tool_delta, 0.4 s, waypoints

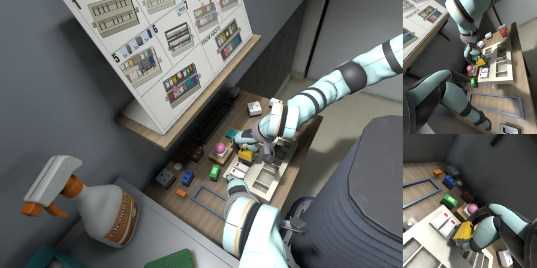R 56 580 356, 7 100 -4, -83 8 55, 39, tips 12 13 104, 17 64 105, 3 65 105. L 21 498 173, 0 100 0, 19 0 -98, 81, tips 13 10 103, 18 -89 104, 3 -90 105. Base. Camera 671, -11 79 61, 99 14 0

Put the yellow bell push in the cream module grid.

R501502511500503500485t502521496i500486497m500492498
